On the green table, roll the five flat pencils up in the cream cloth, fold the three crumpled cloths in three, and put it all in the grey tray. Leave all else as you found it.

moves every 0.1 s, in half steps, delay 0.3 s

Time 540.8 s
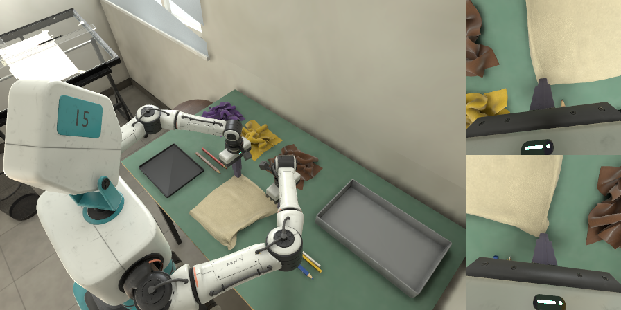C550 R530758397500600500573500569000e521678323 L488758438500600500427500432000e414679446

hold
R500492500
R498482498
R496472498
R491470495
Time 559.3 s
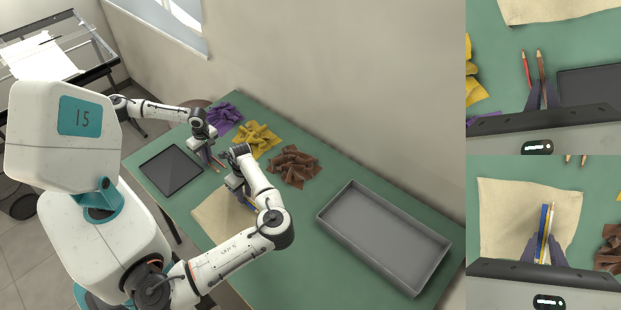C550 R495750404500600499573500569028e516671333 L455757457500600500427500432012e381677461

R497522504 L499476494
R498518504 L497478494
R500514502 L497480494
R500510500 L499482494
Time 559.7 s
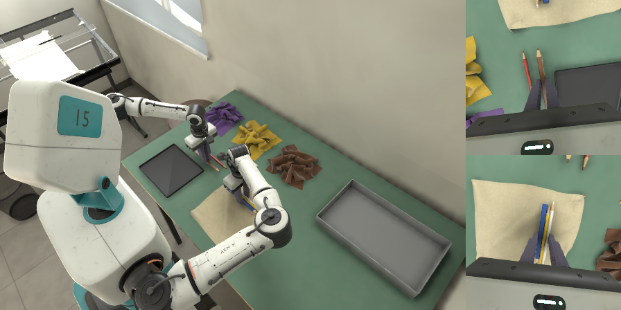C550 R493754406500600500573500569028e515673335 L454752456500600500427500432012e380675462

R500506500 L500486496
R500504500 L500492498
hold
hold
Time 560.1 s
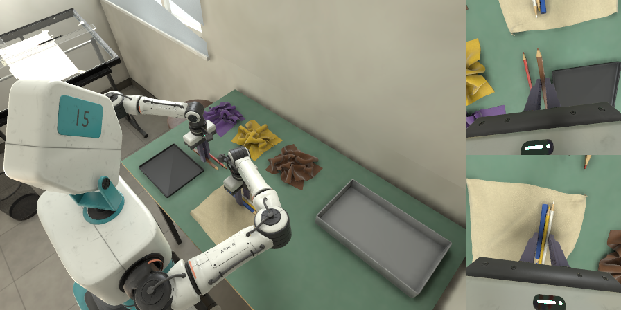C550 R493757406500600500573500569028e515675336 L454748454500600500427500432012e379674462

hold
R500500500500500500508
hold
hold
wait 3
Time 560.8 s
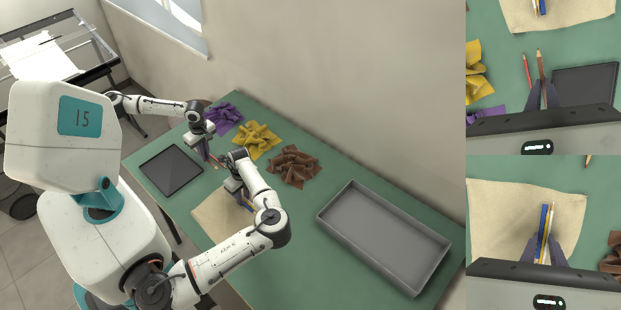C550 R493757406500600500573500569028e515675336 L454747454500600500427500432012e379673462

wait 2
R500494498
R500486498
R502476500
R502472500
R502472500
